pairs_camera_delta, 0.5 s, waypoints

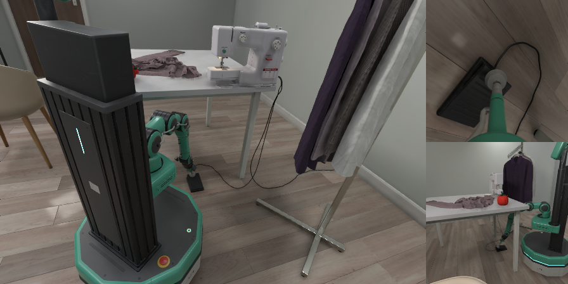R -148 232 1585, 7 48 87, 39 -82 42, 40. Camera 1119, 7 -84 -54

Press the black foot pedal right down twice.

position x=+1 y=+20 z=+26 rotation rx=+0.3 ry=+0.1 rz=-0.1
